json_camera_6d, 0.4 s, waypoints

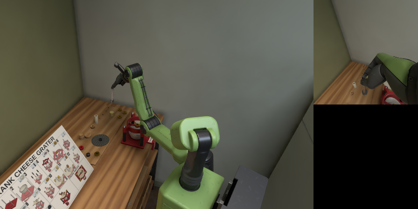R -237 -102 1244, -67 60 44, 12 -49 86, 0, tips 17 36 124, 17 55 126, 7 45 62, -10 44 56. Base. Camera 1849, 9 -83 -56
{"arm": {"position": [-0.237, -0.102, 1.244], "rotation": [-0.735, -0.629, -0.254, 0.121, -0.491, 0.863], "gripper": 0.000, "thumb": [0.017, 0.036, 0.124], "index": [0.017, 0.055, 0.126], "middle": [0.007, 0.045, 0.062], "ring": [-0.010, 0.044, 0.056]}, "base": [0.000, 0.000, 0.000]}

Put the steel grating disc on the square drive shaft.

{"arm": {"position": [-0.237, -0.102, 1.243], "rotation": [-0.734, -0.629, -0.256, 0.119, -0.490, 0.863], "gripper": 0.000, "thumb": [0.018, 0.048, 0.120], "index": [0.018, 0.042, 0.121], "middle": [0.007, 0.045, 0.062], "ring": [-0.010, 0.044, 0.056]}, "base": [0.000, 0.000, -0.158]}
